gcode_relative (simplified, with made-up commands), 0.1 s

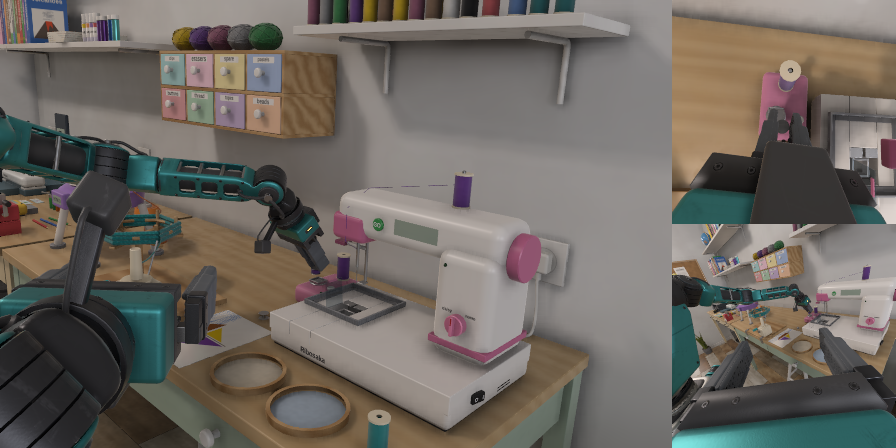R 413 -98 305, -4 100 -7, 100 3 -2, 94. L 548 601 100, 45 37 -82, 63 -78 0, 19. Camera 556 -526 470, 2 97 -25, 100 -1 4

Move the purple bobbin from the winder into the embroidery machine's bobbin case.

T2 G91 G1 X-6.7 Y-19.3 Z7.2 A0.1 B0.2 C1.1 S14.4
